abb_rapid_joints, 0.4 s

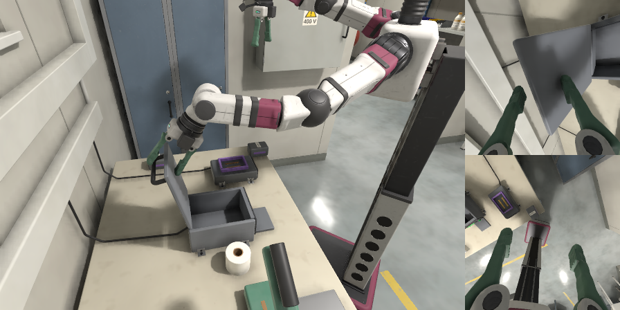R joints 108 2 14 -157 115 -154, 526 40 491, 0 0 -100, 0 -100 0, 100. L joints 25 71 47 -126 62 -77, 479 662 291, 42 41 -81, -58 -57 -58, 63. Torso joints 931. Camera 33 1034 700, 44 -70 -57, -84 -54 0
T_ROB_R: MoveAbsJ [107.6,1.9,14.4,-156.5,114.8,-154.0], vmax, fine, tool0;
T_ROB_R: g_MoveTo 100.0;
T_ROB_L: MoveAbsJ [25.4,71.1,47.2,-126.2,62.0,-76.8], vmax, fine, tool0;
T_ROB_L: g_MoveTo 63.4;
Set_torso [930.9];

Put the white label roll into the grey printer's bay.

T_ROB_R: MoveAbsJ [107.7,1.9,14.2,-156.5,114.8,-154.0], vmax, fine, tool0;
T_ROB_L: MoveAbsJ [25.9,70.5,46.2,-127.1,60.0,-77.2], vmax, fine, tool0;
